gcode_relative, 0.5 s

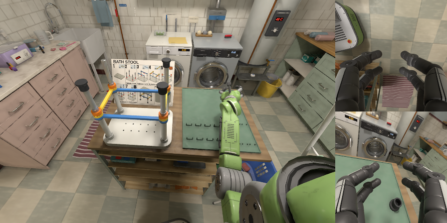R 657 -537 175, 76 -59 -27, -46 -79 41, 43, tips 18 -29 147, 18 30 146, -18 29 146, -18 -30 147. L 162 585 20, 0 0 -100, 26 97 0, 34, tips 18 25 146, 18 -25 146, -18 -25 147, -18 25 147. Base. Head -13 46. Camera 110 -18 674, 68 -16 -72, -23 -97 0

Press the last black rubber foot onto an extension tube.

T1 G91 G1 X-38.4 Y-59.4 Z-55.1 A17.4 B-13.1 C-16.3 S43.2
T2 G91 G1 X0.0 Y0.0 Z0.0 A0.0 B0.0 C0.0 S34.6
